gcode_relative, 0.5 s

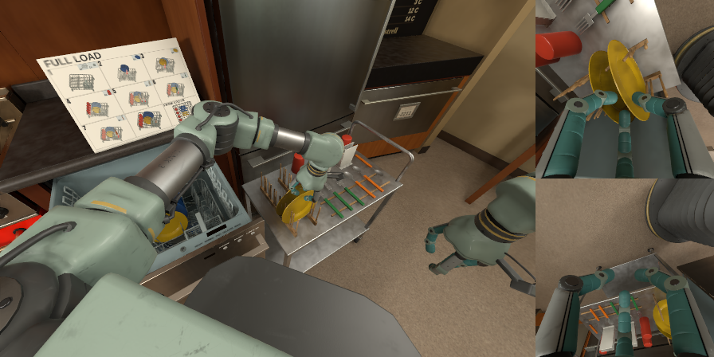R 402 -290 440, 0 0 -100, -1 100 0, 34, tips 0 -25 146, 22 12 146, -21 12 147. L 557 59 351, 13 16 -98, -62 -76 -21, 25, tips 0 20 146, 18 -10 146, -18 -10 146. Base. Head 20 48. Camera 101 25 918, 63 23 -74, 34 -94 0

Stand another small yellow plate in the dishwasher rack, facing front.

T1 G91 G1 X0.0 Y0.0 Z0.0 A0.0 B0.0 C0.0 S34.2
T2 G91 G1 X-1.9 Y-2.6 Z-2.5 A0.0 B0.0 C0.0 S8.4
T2 M100 (thumb) 0.0 -5.6 -1.0
T2 M100 (index) -5.5 3.6 -1.1
T2 M100 (middle) 5.9 3.6 -1.1
